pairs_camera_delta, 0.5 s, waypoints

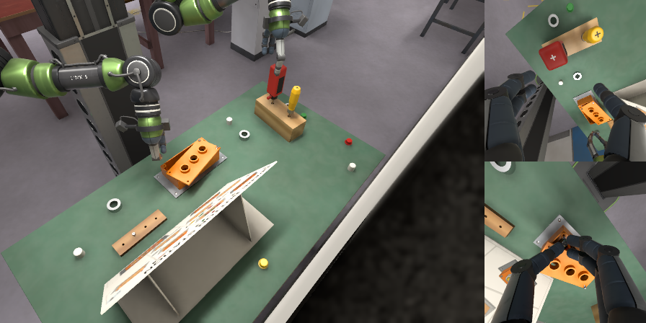R -238 -26 806, -7 56 83, -14 -83 55, 3, tips 0 -10 144, 12 10 146, -12 9 145. L 92 -309 856, -5 59 80, 20 79 -57, 89, tips 0 53 145, 12 -53 147, -12 -53 147. Base. Camera 1604, 6 -61 -79

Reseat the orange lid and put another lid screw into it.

R: position x=-45 y=+3 z=-1 rotation rx=-3.4 ry=+1.9 rz=+2.0 grip=-2 thumb thumb_x=+0 thumb_y=+1 thumb_z=+0 index index_x=+0 index_y=-2 index_z=+0 middle middle_x=+0 middle_y=+0 middle_z=+0 | L: position x=-106 y=+114 z=-24 rotation rx=-2.7 ry=+37.3 rz=+43.8 grip=+1 thumb thumb_x=+0 thumb_y=+1 thumb_z=+0 index index_x=+0 index_y=-1 index_z=+0 middle middle_x=+0 middle_y=-1 middle_z=+0 | base forward=+0 left=+0 turn_left=+0.0
